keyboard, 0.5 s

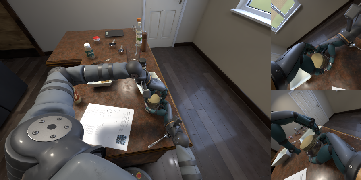R 93 499 323, -77 26 58, 60 -1 80, 65, tips 16 7 125, 21 87 125, 4 87 125, -12 87 122, -28 82 109. L 99 445 318, 0 100 0, -97 0 -25, 78, tips 15 0 124, 21 -93 126, 4 -93 125, -12 -93 121, -28 -95 107. Camera 1470, 0 76 65, 100 0 0

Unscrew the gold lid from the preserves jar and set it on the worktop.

R> x15 L> a4 w1 e47
